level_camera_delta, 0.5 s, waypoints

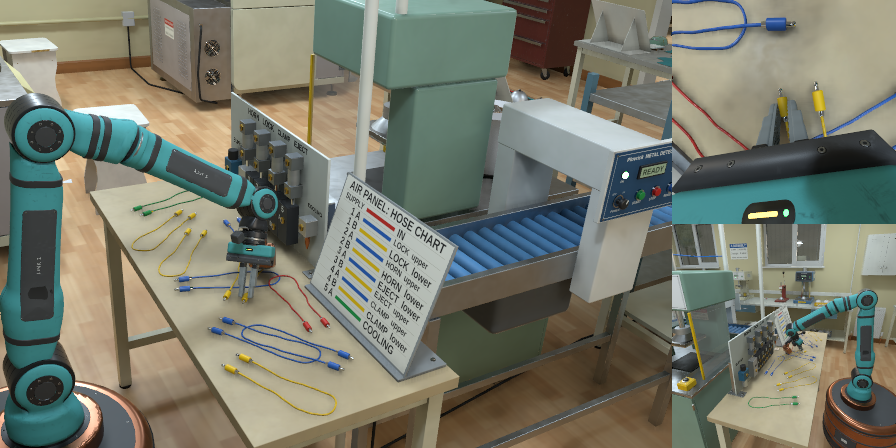R -171 966 1568, -7 87 -48, -99 0 15, 12. Camera 984, 2 44 90, 100 -5 0

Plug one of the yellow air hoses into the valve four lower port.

R497460520500477500488
